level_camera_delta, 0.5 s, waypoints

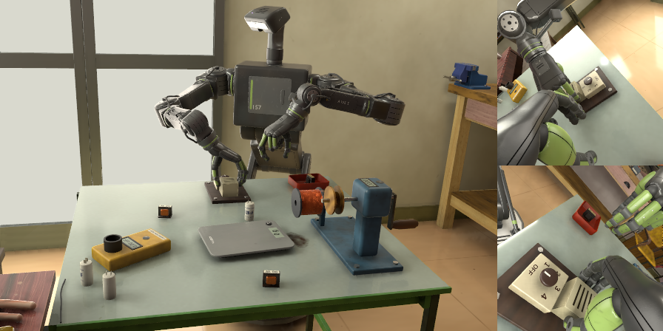R -43 559 1528, 4 100 -9, 97 -1 26, 49, tips 15 16 124, 22 80 125, 4 79 126, -12 79 122, -28 75 109. L 107 483 1589, 5 100 1, 97 -5 25, 49, tips 15 -15 124, 24 -79 125, 6 -79 125, -10 -40 66, -21 -39 60. Base. Camera 607, 1 31 95, 100 -4 0

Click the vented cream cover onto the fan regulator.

R471429505500500500515t500492500i499506500m500506500r500508500l500513500 L500500500500500500501t500501500i500500500m500499500l500500500 B500500500
